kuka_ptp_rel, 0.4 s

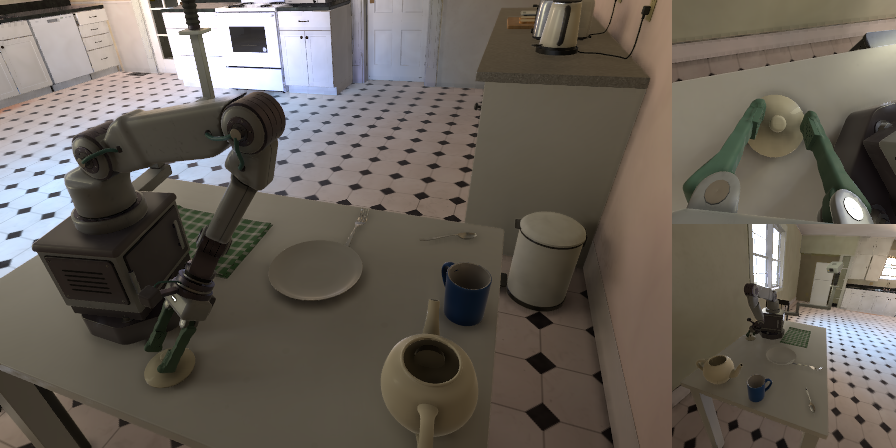R joints 11 71 143 -109 37 57, 134 -153 41, -39 -51 -77, -78 62 -1, 45. Camera 540 -561 601, -17 82 -55, 98 18 -5

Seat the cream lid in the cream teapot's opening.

PTP_REL {A1 -0.01, A2 0.09, A3 -0.25, A4 0.20, A5 -0.06, A6 -0.23}
